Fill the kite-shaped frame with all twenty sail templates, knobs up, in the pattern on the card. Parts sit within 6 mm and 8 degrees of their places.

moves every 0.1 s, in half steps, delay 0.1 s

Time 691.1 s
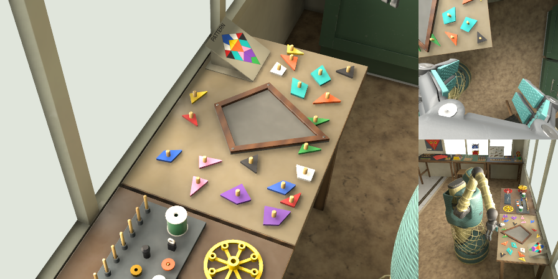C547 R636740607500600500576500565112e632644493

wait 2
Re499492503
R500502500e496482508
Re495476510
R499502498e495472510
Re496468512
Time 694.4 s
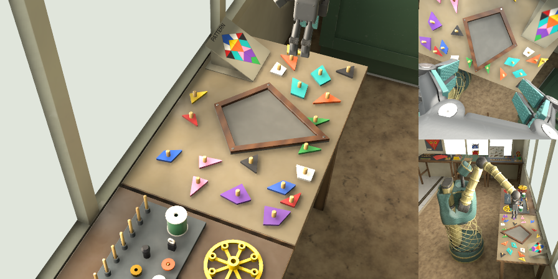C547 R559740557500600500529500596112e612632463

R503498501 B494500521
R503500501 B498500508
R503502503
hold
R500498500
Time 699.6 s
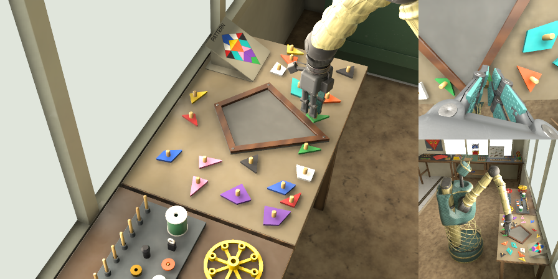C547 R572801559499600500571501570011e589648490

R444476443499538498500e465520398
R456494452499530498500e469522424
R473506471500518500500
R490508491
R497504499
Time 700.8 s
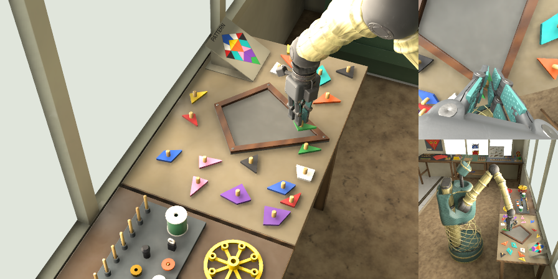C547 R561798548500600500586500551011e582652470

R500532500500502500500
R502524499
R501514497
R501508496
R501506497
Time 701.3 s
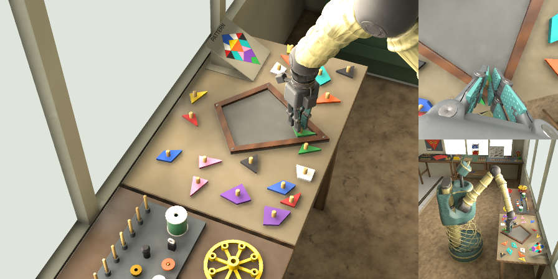C547 R561805548500600500587500550011e579654474

R499504498500500500510
R500500500500500500507
hold
hold
hold
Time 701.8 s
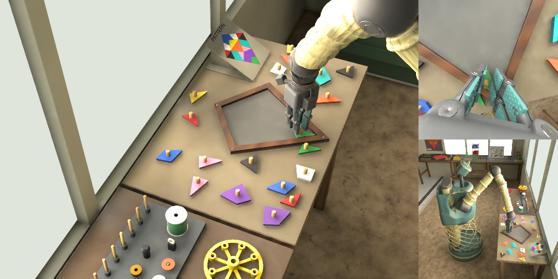C547 R561806548500600500587500550018e579655475

R499500498
hold
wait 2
R500488500
R501478497
R504480488500508500500
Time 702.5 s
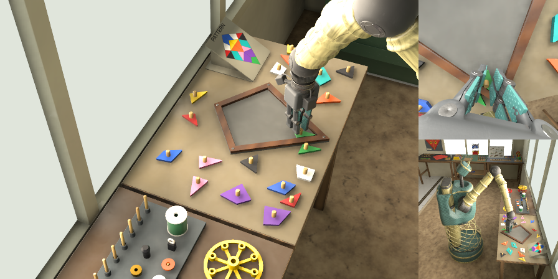C547 R561805548500600500587500550018e579654474

R509488476500518500506
R513494457500532500500e511490464
R518498443500544500500e523480469
R517502452500536500500e522482484
R509506471500520500500e513490495
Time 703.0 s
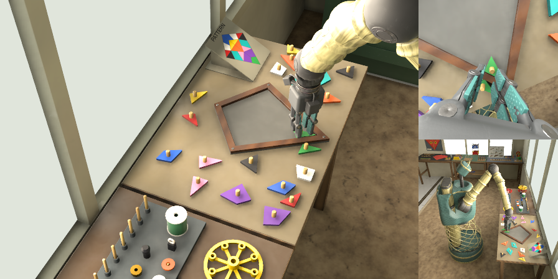C547 R564802539499600500596501528024e583651466

R502506489497508499500e503496503
Re499498504
R499500498500500500500
R499500498
hold
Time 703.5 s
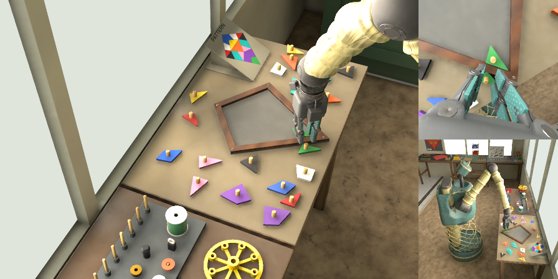C547 R565803535500600500598500519024e584649466

hold
R500508500
R500518500501502502500
R500520500
R502516499500500500483
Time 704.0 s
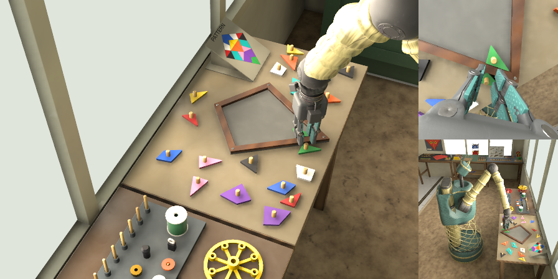C547 R565805535499600500598501519024e584650467

R502510499
R500506500
hold
hold
R500502500500500500496
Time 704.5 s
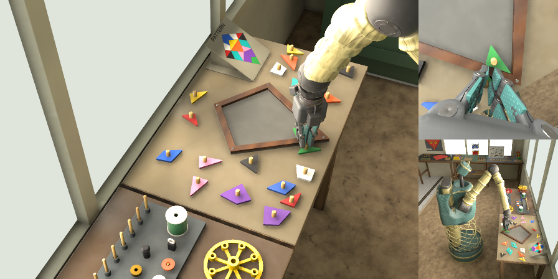C547 R565807535499600500598501519011e583651470

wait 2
R500488500
R500474500
R500460506500506500500e521482480
R502456518500518500500e525480491
R506464547500540500500e502498499
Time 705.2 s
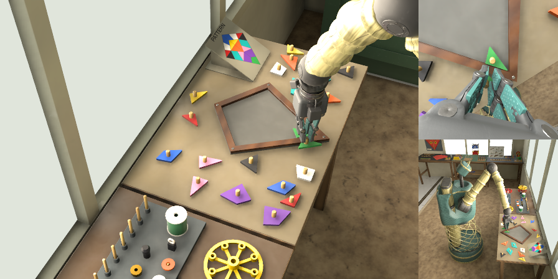C547 R565801536499600500599501515011e586648467

R506476572499562498500e472522505
R503490577499568498500e458536513
R505500568501562497500
R504504543502542499500
R503508520503520501500
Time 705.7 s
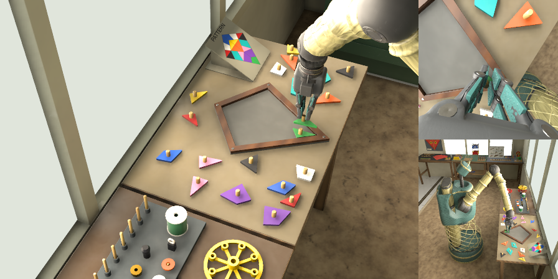C547 R567797554500600499593500463011e580654470

R502508506
R500504500500502500500
hold
hold
hold
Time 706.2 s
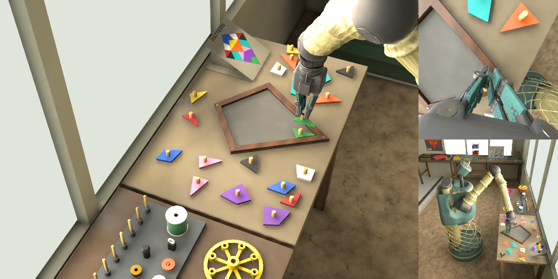C547 R567798555500600500591500458011e578655471

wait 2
R502514499
R502530499501498502500
R500532500
R502524499
R504514494
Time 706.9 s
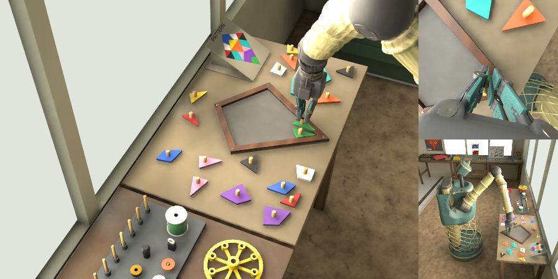C547 R567803555499600500591501458011e577656475

R507508491
R505504496
R502502499500500500510
R500500500500500500507
hold
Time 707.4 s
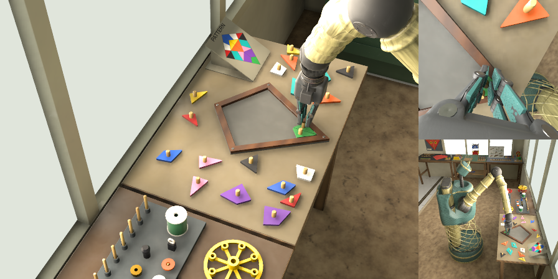C547 R568806554499600500591501458013e577657477

hold
hold
hold
R499488498e497502486
R499476498
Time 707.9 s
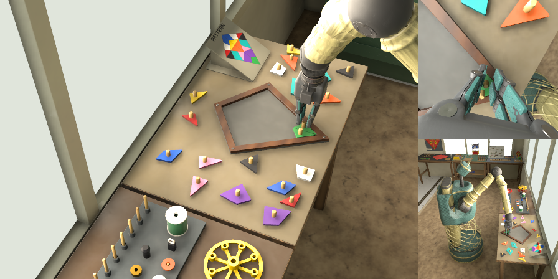C547 R568806554499600500591501458018e577657477

R497470492500502500500
R498472488
R499482492500502500500e527476505
Re545460546
Re551458563
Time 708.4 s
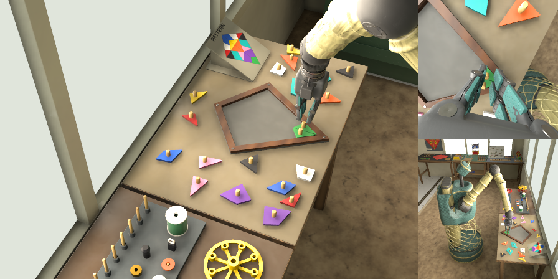C547 R568799552499600500590501457018e580653472

Re551462563
Re550468559
Re547474558
Re547478556
Re544482555
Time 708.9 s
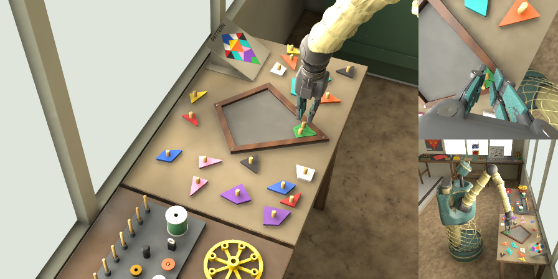C547 R568800553499600500590501457018e594644488

Re541484551
Re540486549
Re540490548
Re537492546
R498498501e537494546
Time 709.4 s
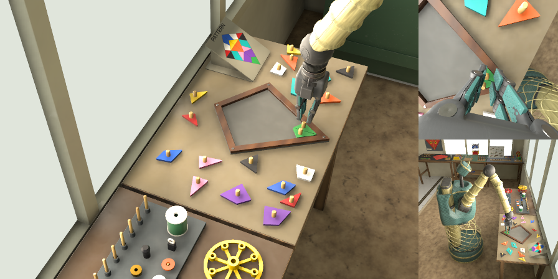C547 R568800553499600500590501457018e605639502

Re535496545
Re535498545
R499500498e536498543
Re534502543
Re534502543
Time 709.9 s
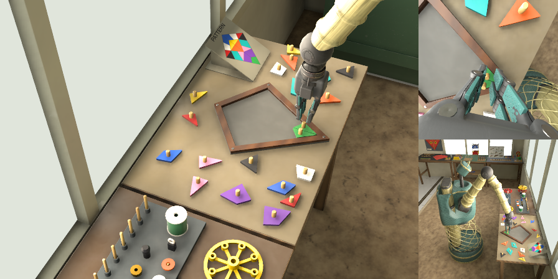C547 R568800553499600500590501457018e615638514

Re537504544
Re537506544
R499500498500500500506e535506545
R493498481500504500500e515502520
R485498450500512500500e486494477
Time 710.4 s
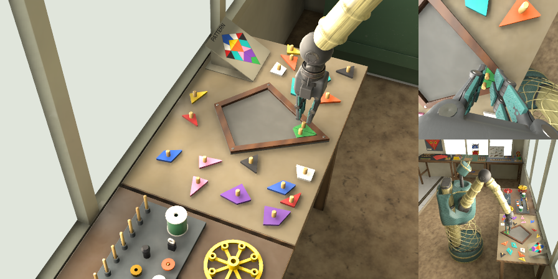C547 R567800552499600500590501456024e625639526

R476498417499518498500e463490441
R468498395499522498500e452488422
R463498388500526500500e451488413
R463500388500526500500e454490410
R465500385498526501500e458494411
